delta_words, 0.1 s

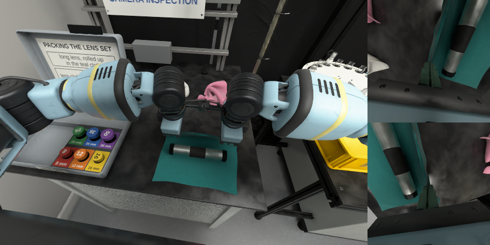R 127 410 280, 1 98 17, 15 -17 97, 2. L -22 409 306, 5 98 18, -15 19 -97, 2. Base. Head 8 50. Camera 458, 0 77 64, 100 0 0

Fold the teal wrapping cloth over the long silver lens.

R left 1 up 9 near 11 tipaway 6 tipright 1 close 2 L left 2 up 8 near 10 tipaway 5 tipright 1 close 2 B500500500
